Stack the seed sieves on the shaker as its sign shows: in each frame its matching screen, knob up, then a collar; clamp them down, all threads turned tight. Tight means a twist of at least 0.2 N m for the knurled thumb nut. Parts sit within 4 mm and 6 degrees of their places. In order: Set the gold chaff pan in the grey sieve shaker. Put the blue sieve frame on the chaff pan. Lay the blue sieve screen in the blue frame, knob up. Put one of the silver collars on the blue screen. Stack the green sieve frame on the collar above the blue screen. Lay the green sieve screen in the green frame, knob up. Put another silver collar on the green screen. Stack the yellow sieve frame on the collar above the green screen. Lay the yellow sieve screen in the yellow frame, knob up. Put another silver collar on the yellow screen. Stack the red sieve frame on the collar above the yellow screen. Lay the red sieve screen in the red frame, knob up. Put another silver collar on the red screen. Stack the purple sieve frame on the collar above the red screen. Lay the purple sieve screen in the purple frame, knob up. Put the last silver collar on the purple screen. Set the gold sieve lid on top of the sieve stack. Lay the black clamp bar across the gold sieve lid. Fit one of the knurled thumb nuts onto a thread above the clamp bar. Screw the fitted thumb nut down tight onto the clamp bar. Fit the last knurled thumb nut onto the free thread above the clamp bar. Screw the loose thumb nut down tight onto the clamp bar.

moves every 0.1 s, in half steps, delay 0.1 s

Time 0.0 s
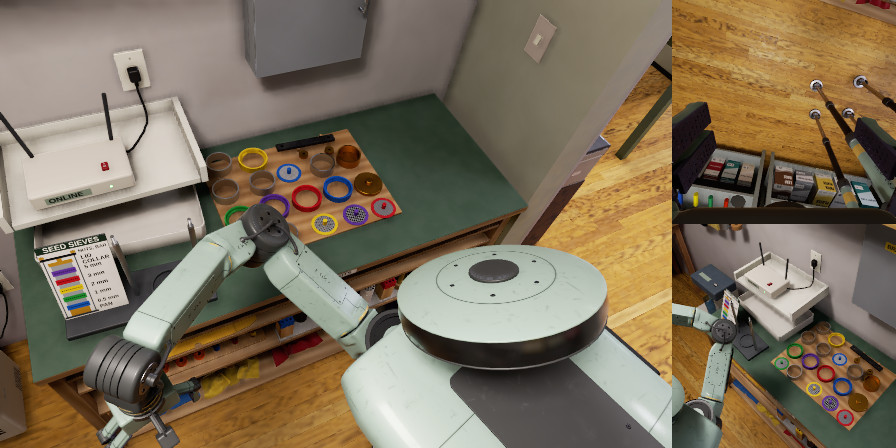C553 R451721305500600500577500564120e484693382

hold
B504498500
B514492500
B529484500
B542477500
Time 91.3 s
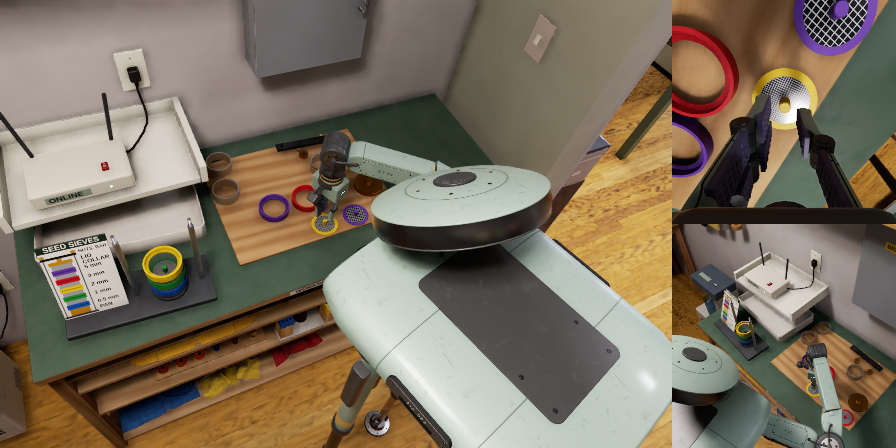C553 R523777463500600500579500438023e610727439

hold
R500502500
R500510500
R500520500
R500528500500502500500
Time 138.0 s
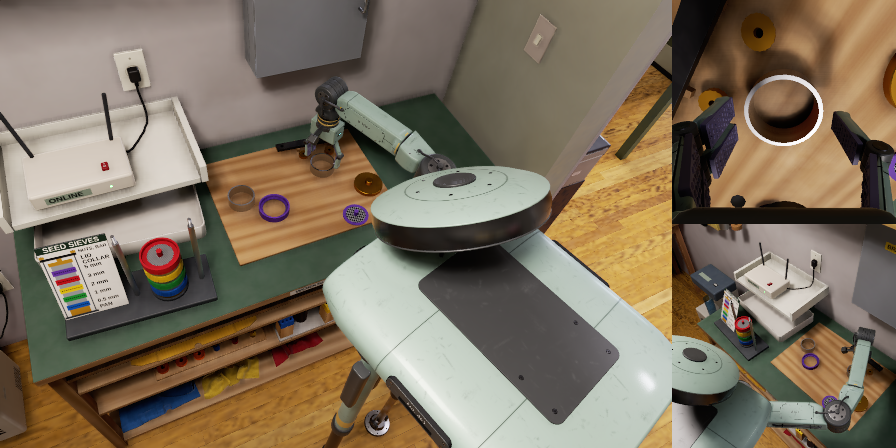C553 R521779518500600500583500444087e586727456

R500522500
R498518500
hold
hold
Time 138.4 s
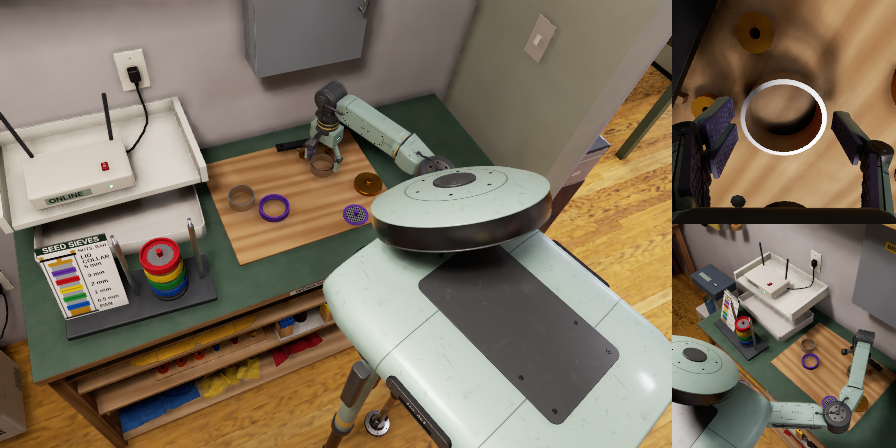C553 R521783518500600500582500443087e586728456

R500500500
R500500500500500500483
hold
hold
hold
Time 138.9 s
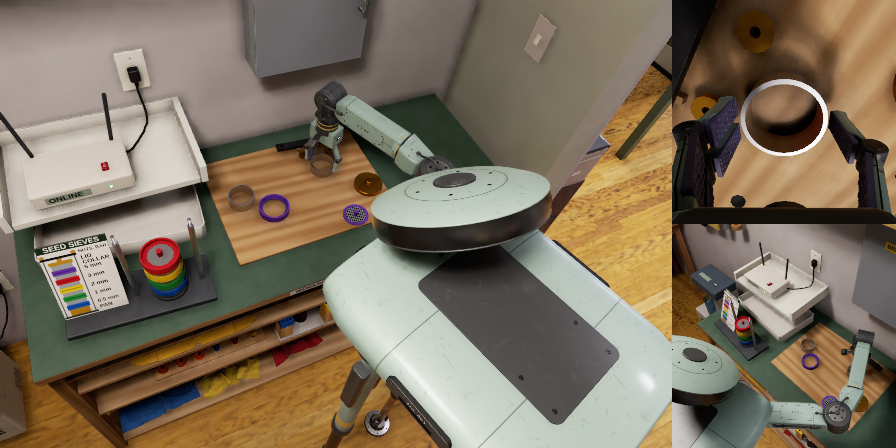C553 R521783518500600500582500443077e586729456

hold
hold
hold
hold
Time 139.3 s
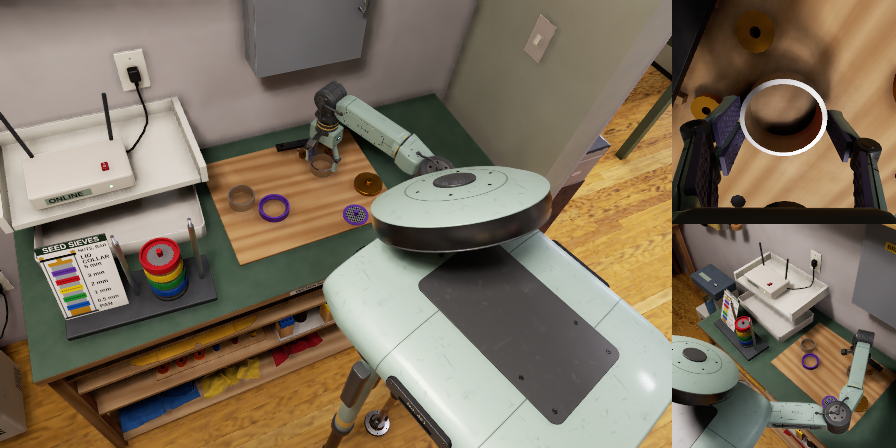C553 R521783518500600500582500443076e586729456

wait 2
R500484500
R500468498
R494456487
R487456470
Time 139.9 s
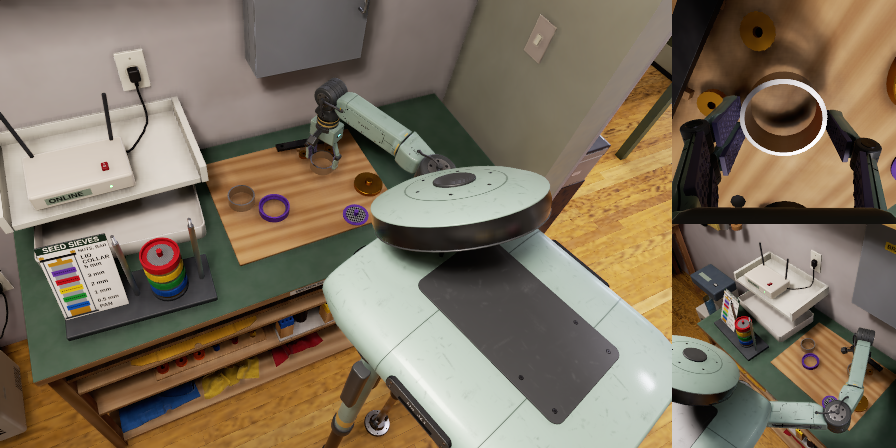C553 R520777517500600500582500443076e586726456

R475458441500498500500
R465460416
R461466401
R456470395498498500500
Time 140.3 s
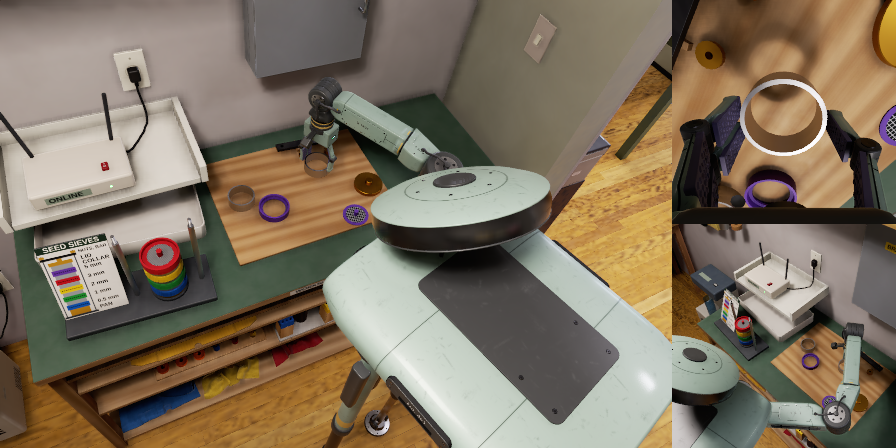C553 R514769501500600501583501444076e590721454

R456474395
R456472393
R455472389
R453472390498498500500
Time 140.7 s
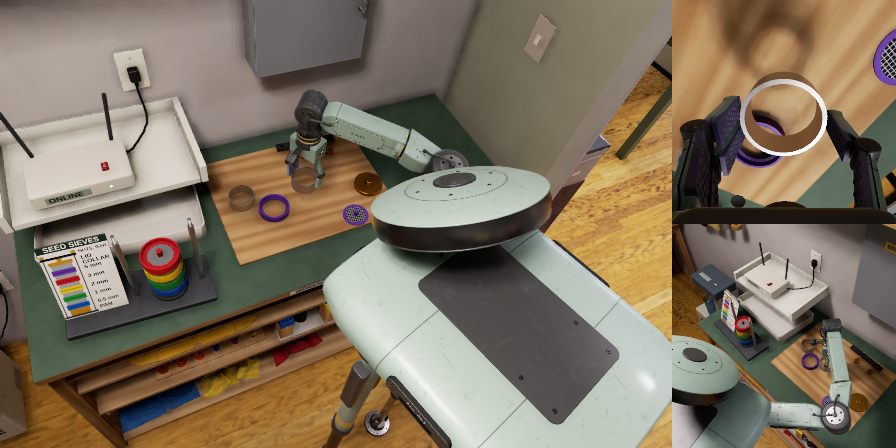C553 R506765483500600501583501445076e590718453

R452474392
R454476394498498500500
R454476394498498500500
R454474392
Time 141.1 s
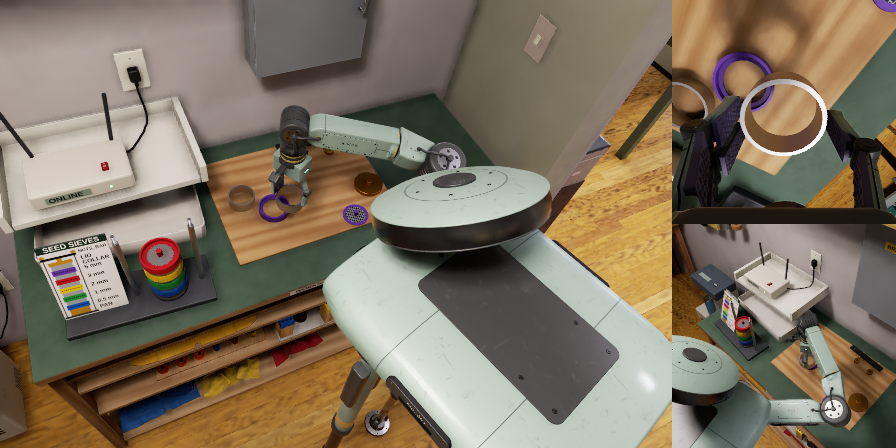C553 R497759461500600501584500446076e587713453

R451474390498498500500
R451474390
R452474392
R450474394498498500500
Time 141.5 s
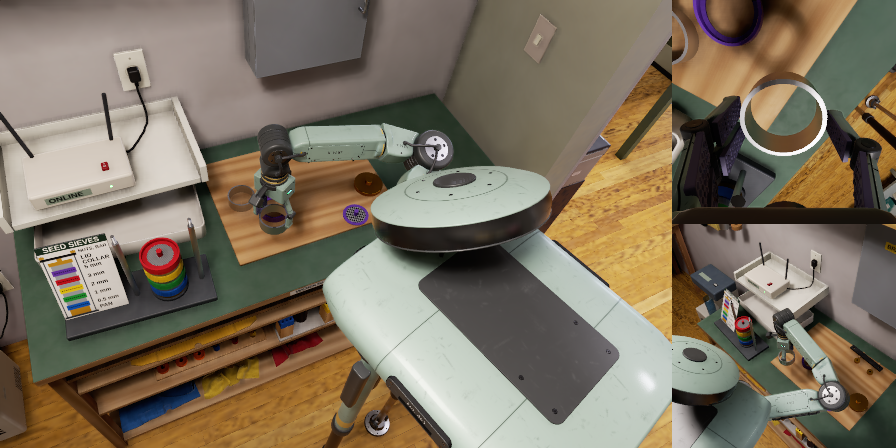C553 R487754439500600501585500447076e577706455

R448474394
R446474393e399484517
R446472397e393494516
R445474401498498500500e382502511
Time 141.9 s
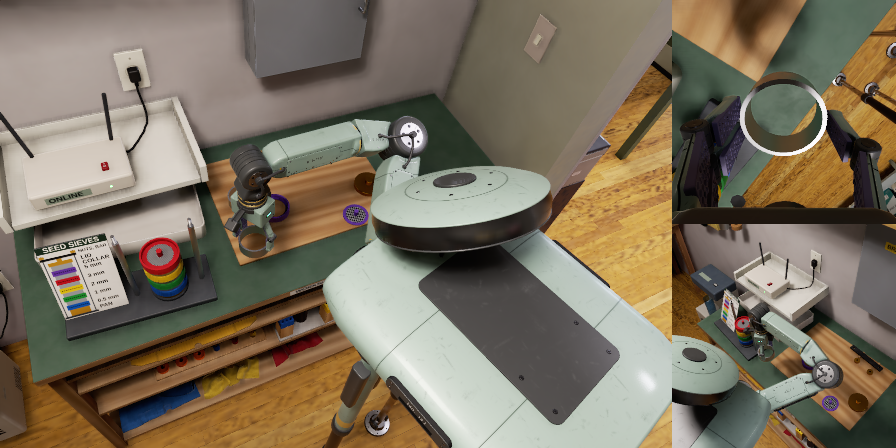C553 R477749417500600501585500448076e560698457

R439472404e376492498
R434470409e369500491
R422468423e377490478
R412468438e392482465
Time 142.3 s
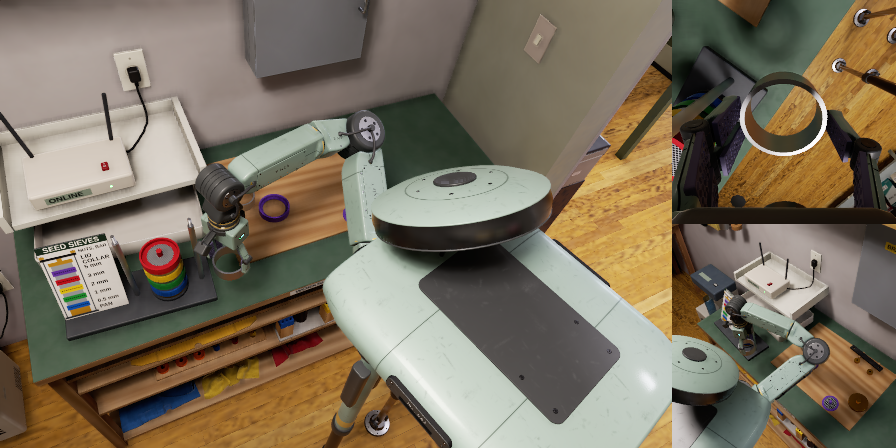C553 R462742396501600500586499448076e528697456

R403470470498502502500
R397470499498504502500
R397476531500506502500
R400480549500506502500
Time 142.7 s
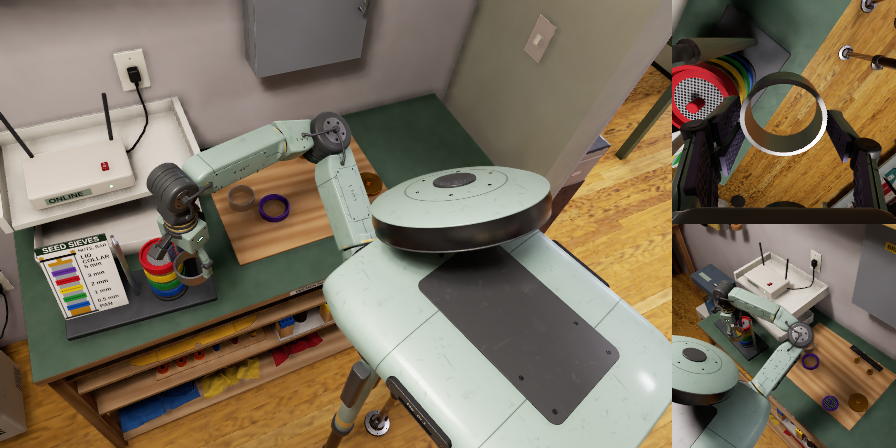C553 R442736394501600500584499446076e511694449

R413490555
R429496553502504502500
R451504540
R470506527
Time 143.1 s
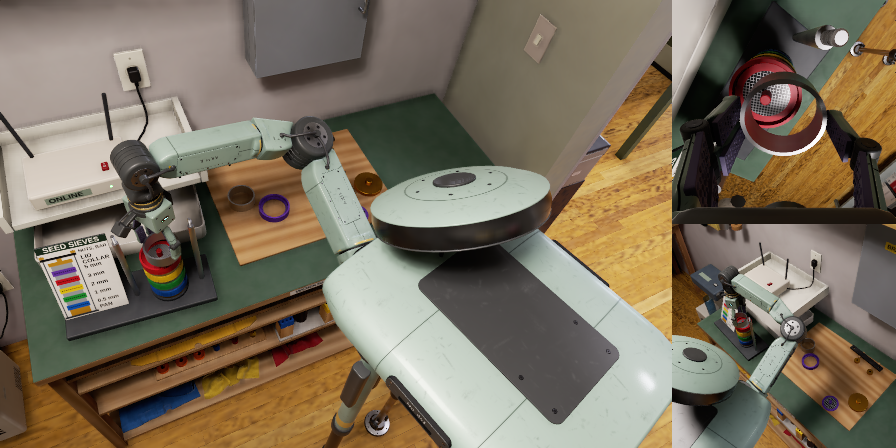C553 R427735403501600500583499444076e504695445

R486506516
hold
hold
hold
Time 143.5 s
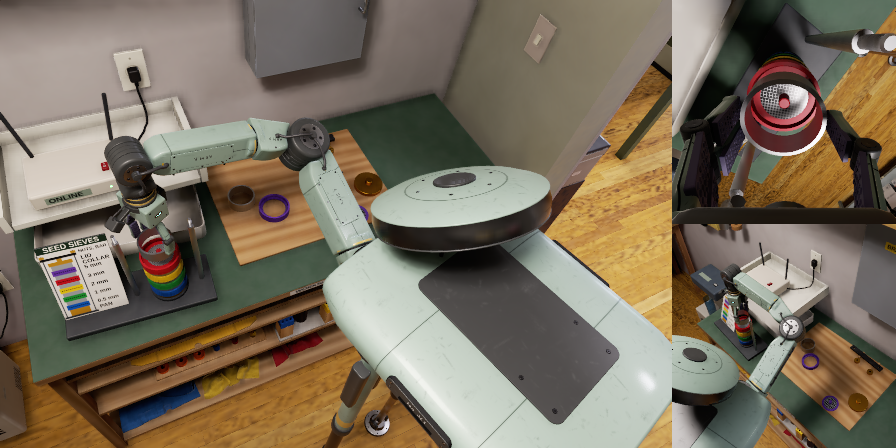C553 R425736405500600500583500444076e503695445

R500514500
R500526500
R500534500
R502530500
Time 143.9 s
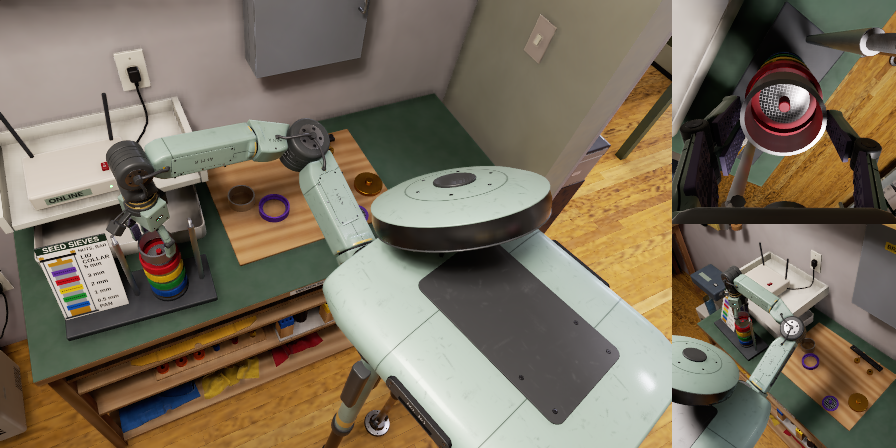C553 R425739405500600500583500444076e503697446

R500524500
R500516500
R500508502
hold
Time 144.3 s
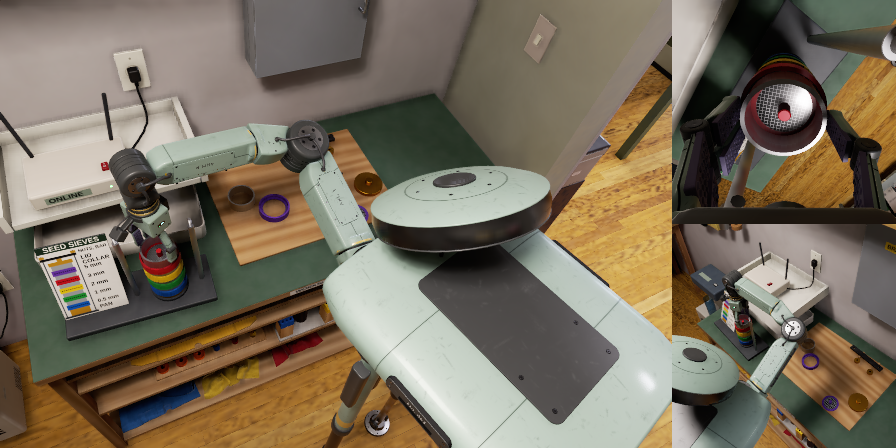C553 R425744405500600500583500444076e504699447

hold
R500502500
R500502500500500500510
hold
hold
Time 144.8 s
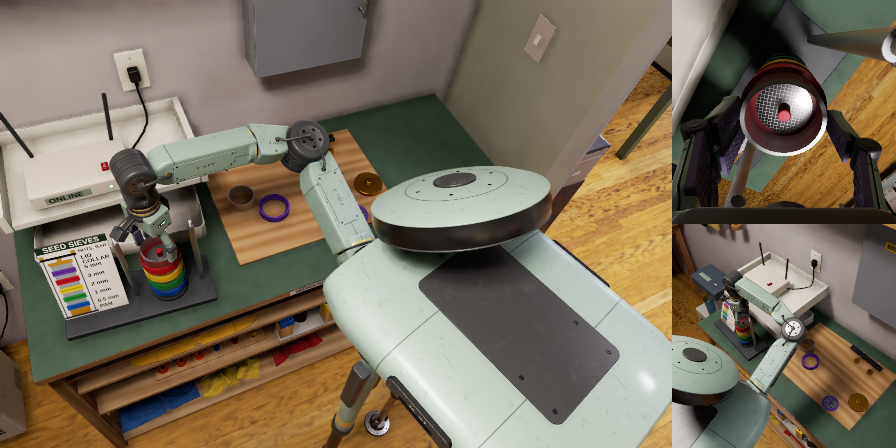C553 R425744405500600500583500444080e504699447

hold
R500496500
R500482500
R502468500
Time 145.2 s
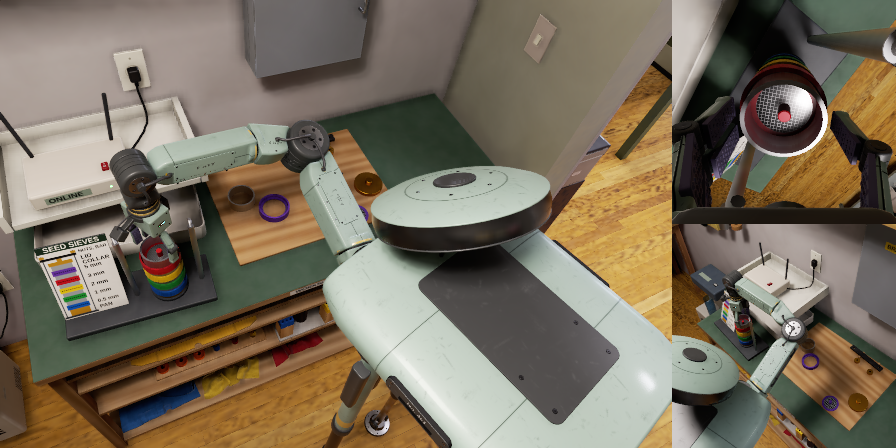C553 R425743406500600500583500444086e504698447

R508460503500502500500
R520462509500504500514
R546474522500508500500
R570488536500510500500
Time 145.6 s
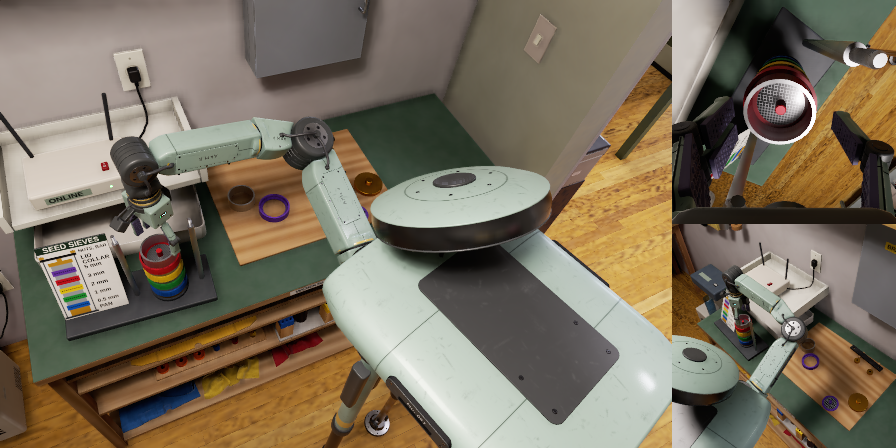C553 R428736407500600500582500442090e505696447

R584504552500512500500
R587514566498514500500
R584526575500514498500
R576534580500514498500
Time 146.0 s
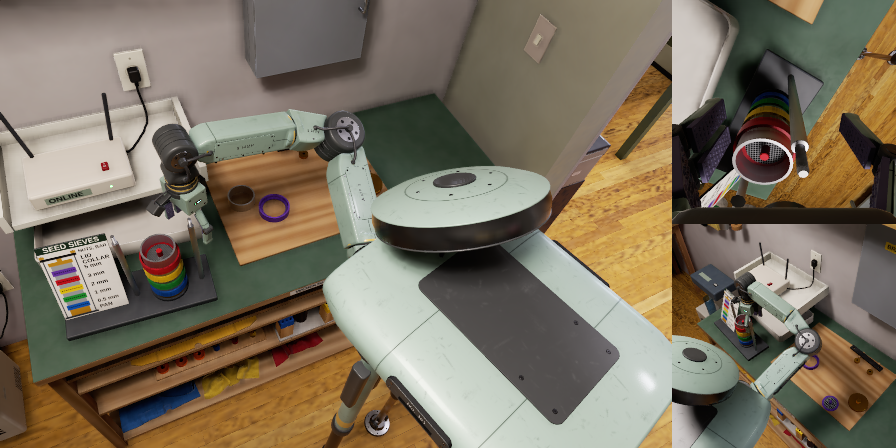C553 R447738420499600500575501434100e528697456

R571544583500514498500
R565548583500514498500
R563554584500514498500
R561558582500514500500
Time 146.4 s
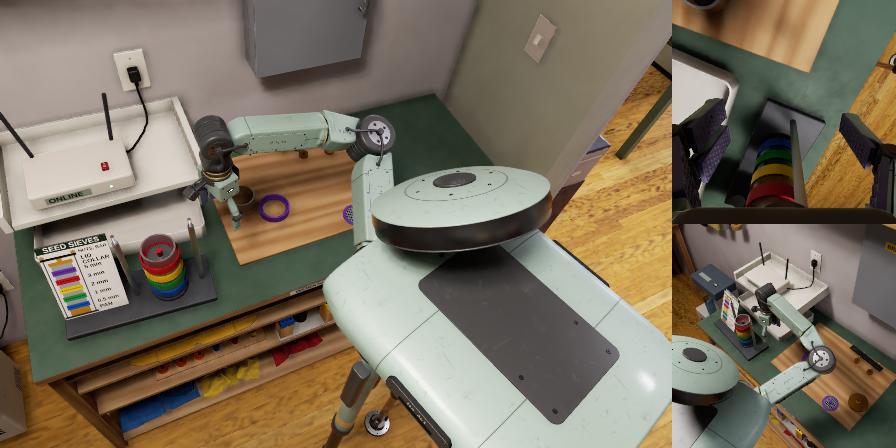C553 R460746435500600500569500428100e542702460

R558560580500512500500
R556560581502512498500
R556562581502512498500
R554564581500514500500
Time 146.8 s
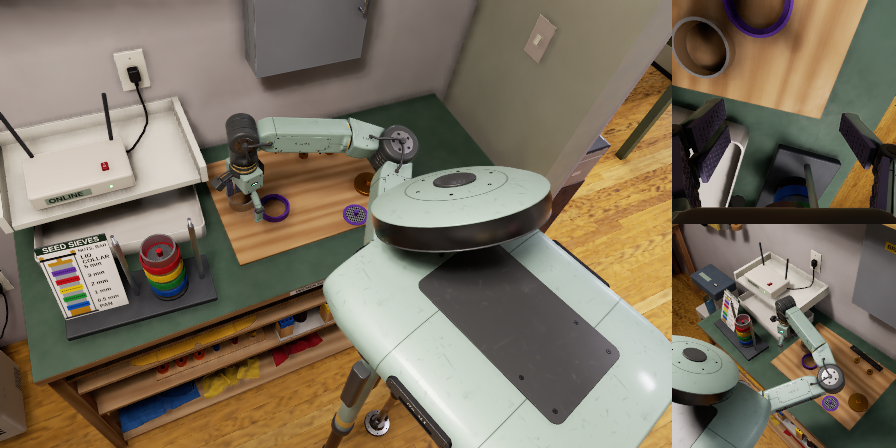C553 R471758451500600500563500422100e558711462

R554564581500514500500
R552564577502512500500
R544560564502510500500
R534552550502508500500
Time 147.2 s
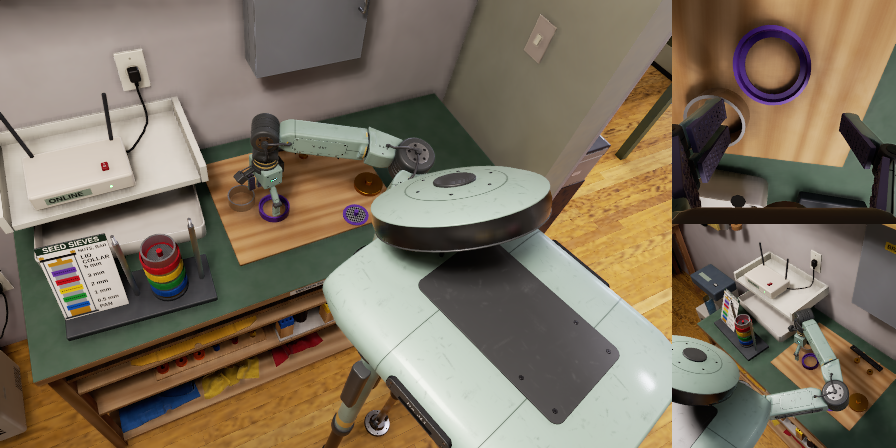C553 R483773468500600500555500416100e573721461

R523540533
R513530516500502500500
R505516505
R500506502
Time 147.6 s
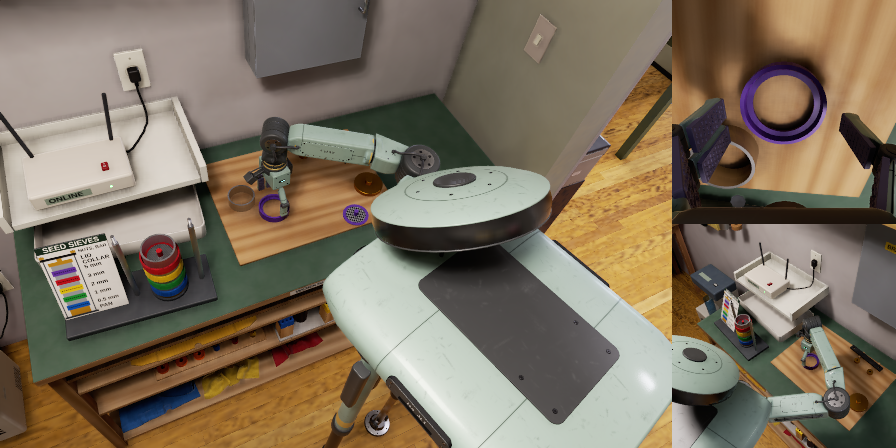C553 R486779473500600499553500415100e576724461

hold
hold
R500510500
R500520500
R500530500500502500500
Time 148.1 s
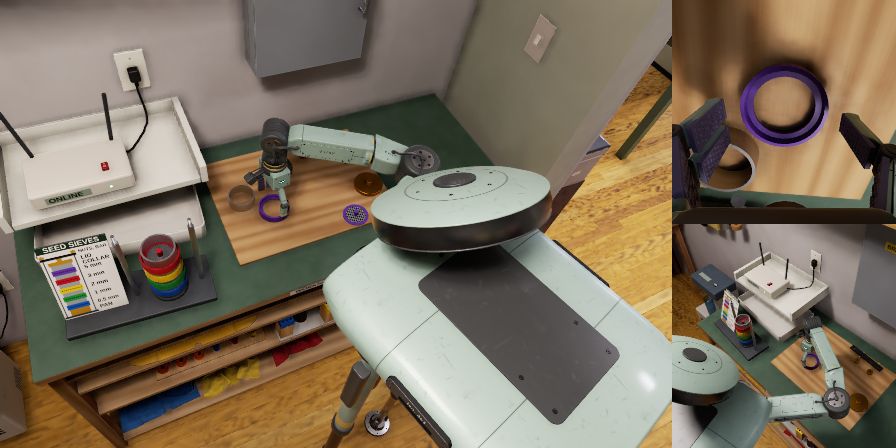C553 R486781473500600500553500415100e576725461

R500532500
R500528500
R500520500
R500512500
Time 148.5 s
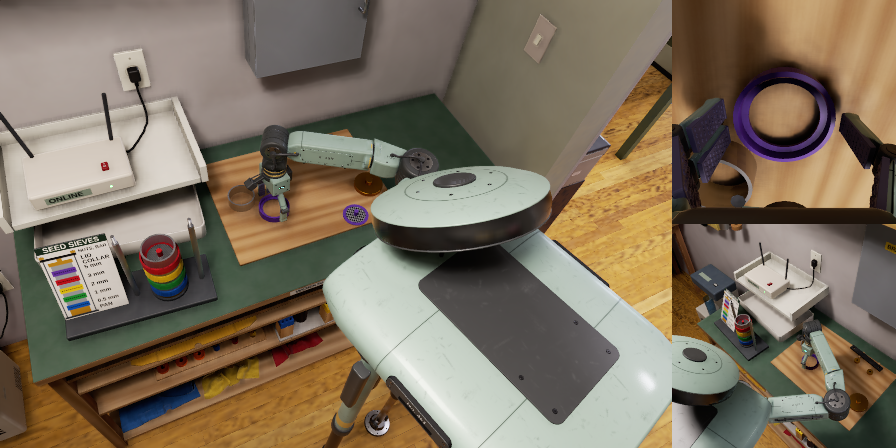C553 R486786473500600500552500415100e576728461

hold
hold
R500498500500500500483
hold
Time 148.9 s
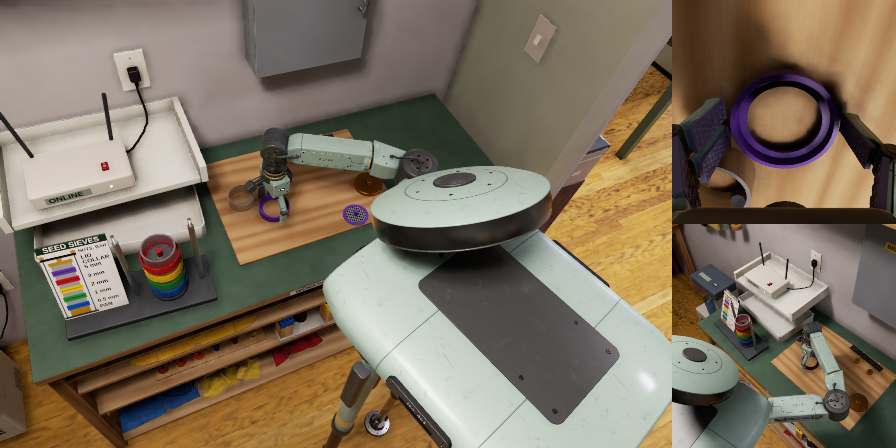C553 R486788473500600500552500415100e576728461

hold
hold
hold
hold
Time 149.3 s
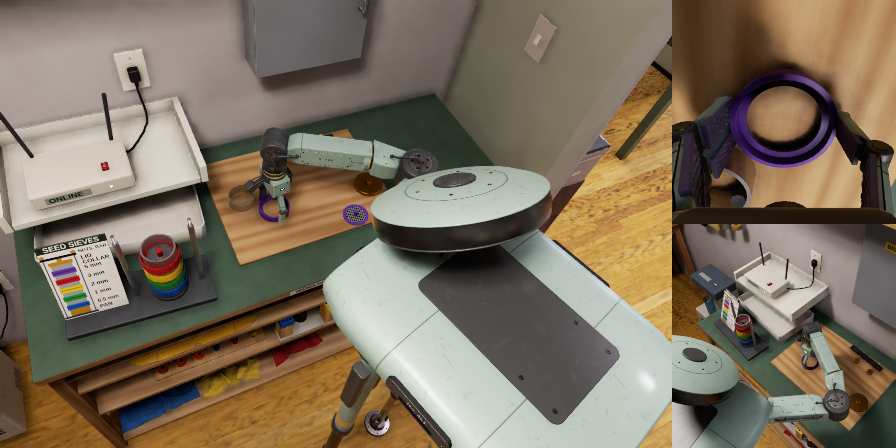C553 R486787473500600500552500415087e576728461

hold
hold
R500486500
R500470498
R498456488500498500500
